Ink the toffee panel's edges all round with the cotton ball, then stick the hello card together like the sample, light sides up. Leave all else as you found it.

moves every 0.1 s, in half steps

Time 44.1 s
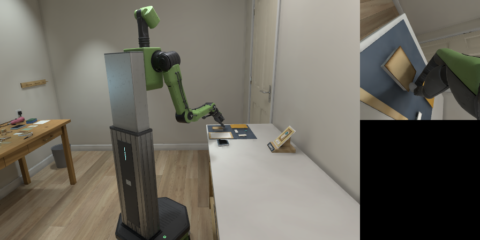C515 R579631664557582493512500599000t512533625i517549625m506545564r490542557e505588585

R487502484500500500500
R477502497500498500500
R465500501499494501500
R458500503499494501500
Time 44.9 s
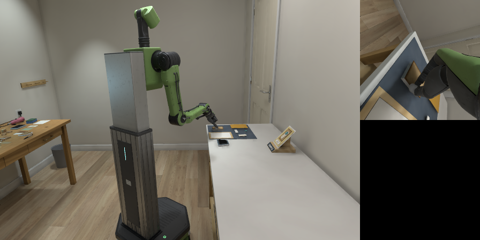C515 R564631661554584496507500600000t511533625i517549625m506545564r490542557e493590582

R462500504499496504500
R472498503499496501500
R486484500500498500500
R501470496
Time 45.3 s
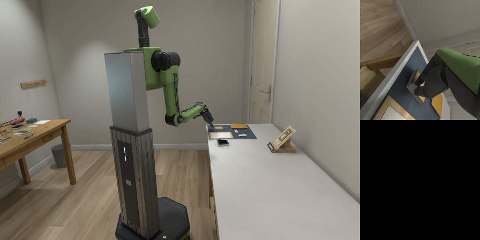C515 R558630662553585497505500600000t511533625i517549625m506545564r490542557e489591582

R534462480497508500500
R565462464494514500500
R581466457492520500500
R579472458493520501500
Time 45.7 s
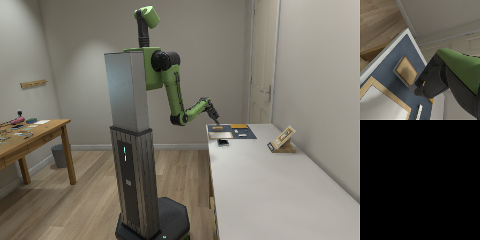C515 R567623656553585491512503599000t511533625i517549625m506545564r490542557e499590579

R548484472494514500500
R517494489
hold
R500498500
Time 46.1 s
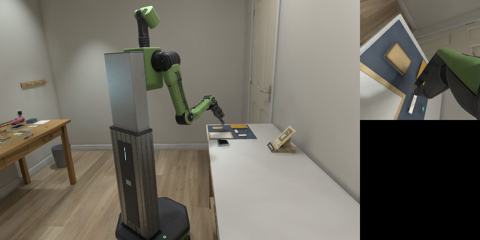C515 R575620652551584484520506598000t511533625i517549625m506545564r490542557e505589578

R501498499
R513496493500504500500
R521494487497506500500
R517494492
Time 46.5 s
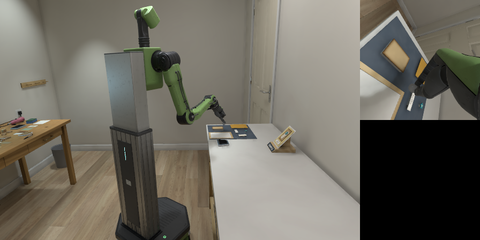C515 R578619650551584483522507597000t511533625i517549625m506545564r490542557e507588578

R507498496500502500500
hold
hold
R501500487500504500500
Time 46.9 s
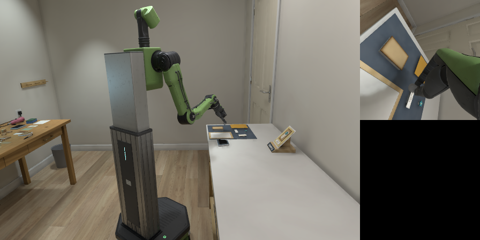C515 R579618650551584482523507597000t511533625i517549625m506545564r490542557e508588578

R507502470500508500500
R513502448501514501500
R517500427501520501500
R520502412500524500500
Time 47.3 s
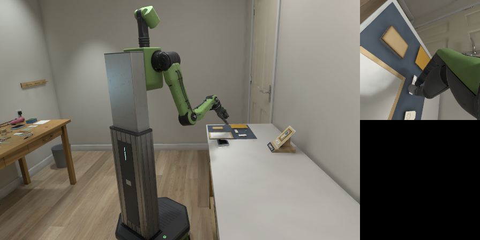C515 R581619641549585478531506595000t511533625i517549625m506545564r490542557e510587568

R523502404501524499500
R525502403499524499500
R525502403497524500500
R526502401496524499500
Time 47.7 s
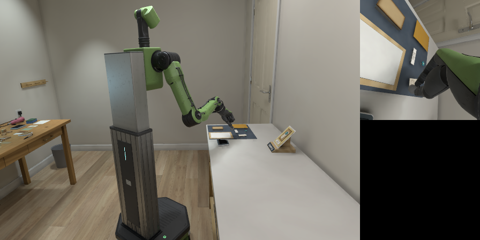C515 R586620617544584468550507587000t511533625i517549625m506545564r490542557e516582550

R526502401494524497500
R526502401494524497500
R525502403494522497500
R523500404494522497500
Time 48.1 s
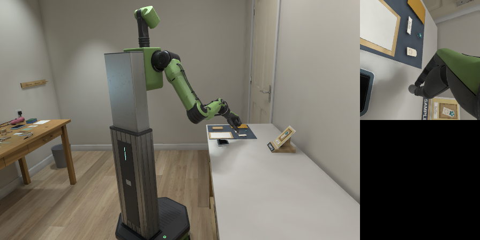C515 R592620596539582458564509576000t511533625i517549625m506545564r490542557e522571533

R525500403492524497500
R526502404492526497500
R525502405493526496500
R523502404494524494500
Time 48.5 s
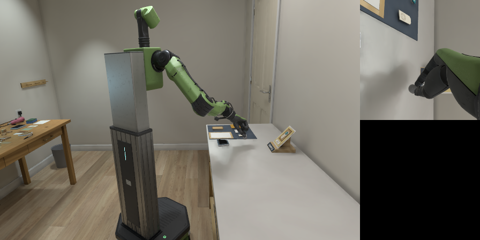C515 R597621574532579448577510563000t511533625i517549625m506545564r490542557e528558522

R523502404494524494500
R525502405494524494500
R526502407496524493500
R533504405496522493500
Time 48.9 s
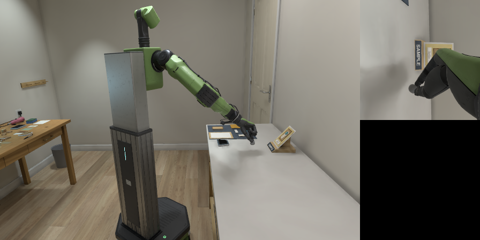C515 R602621553526576440588508547000t511533625i517549625m506545564r490542557e533546516

R543506407496518493500
R556506414496510493500
R570508426497504494500
R584510443499494496500
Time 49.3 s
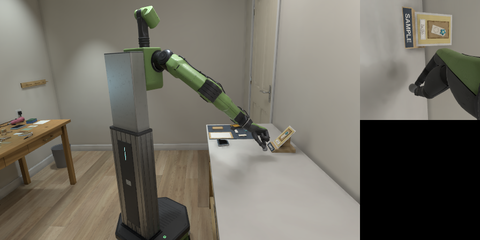C515 R615623534524573436592505539000t511533625i517549625m506545564r490542557e536542516

R592510460499486496500
R589510477500482494500
R582512489501480496500
R558524496501486496500
